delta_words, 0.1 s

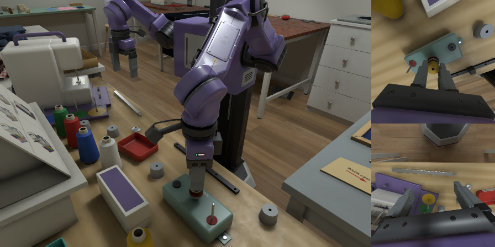R -232 334 914, 0 100 0, 77 0 -64, 94. L 26 391 393, 0 100 0, -4 0 100, 27. Base. Camera 498, 0 53 85, 100 -1 0

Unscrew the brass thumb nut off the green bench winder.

R right 0 L right 0 open 15 B500500500
